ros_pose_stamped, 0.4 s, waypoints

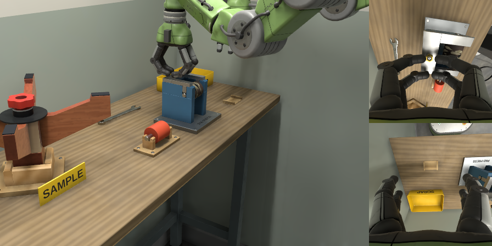R 441 -233 186, 0 0 -100, 3 100 0, 126, tips 18 -74 147, 18 74 147, -18 74 147, -18 -74 147. L 521 4 127, 0 0 -100, -100 -9 0, 15, tips 18 15 130, 18 -16 130, -18 -9 129, -18 10 129. Base. Camera -32 922 447, 45 -80 -39, -87 -50 3
right_pose: {position: {x: 0.4408, y: -0.2333, z: 0.1859}, orientation: {x: -0.014, y: -1.000, z: -0.001, w: 0.001}}
right_gripper: {position: 0.1261}
right_thumb: {thumb_x: 0.0184, thumb_y: -0.0738, thumb_z: 0.1467}
right_index: {index_x: 0.0184, index_y: 0.0737, index_z: 0.1467}
right_middle: {middle_x: -0.0184, middle_y: 0.0737, middle_z: 0.1467}
right_ring: {ring_x: -0.0184, ring_y: -0.0736, ring_z: 0.1467}
left_pose: {position: {x: 0.5206, y: 0.0045, z: 0.1273}, orientation: {x: -0.737, y: 0.676, z: 0.000, w: 0.001}}
left_gripper: {position: 0.0147}
left_thumb: {thumb_x: 0.0184, thumb_y: 0.0145, thumb_z: 0.1303}
left_index: {index_x: 0.0184, index_y: -0.0162, index_z: 0.1305}
left_middle: {middle_x: -0.0184, middle_y: -0.0091, middle_z: 0.1292}
left_ring: {ring_x: -0.0184, ring_y: 0.0100, ring_z: 0.1294}
base: {forward: 0.0000, left: 0.0000, turn_left: 0.000}

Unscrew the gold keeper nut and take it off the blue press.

right_pose: {position: {x: 0.4406, y: -0.2330, z: 0.1861}, orientation: {x: -0.014, y: -1.000, z: -0.001, w: 0.001}}
left_pose: {position: {x: 0.5348, y: -0.0001, z: 0.1276}, orientation: {x: -0.398, y: 0.917, z: 0.001, w: 0.001}}
left_gripper: {position: 0.0202}
left_thumb: {thumb_x: 0.0185, thumb_y: 0.0173, thumb_z: 0.1303}
left_index: {index_x: 0.0184, index_y: -0.0184, index_z: 0.1305}
left_middle: {middle_x: -0.0184, middle_y: -0.0171, middle_z: 0.1305}
left_ring: {ring_x: -0.0184, ring_y: 0.0162, ring_z: 0.1297}
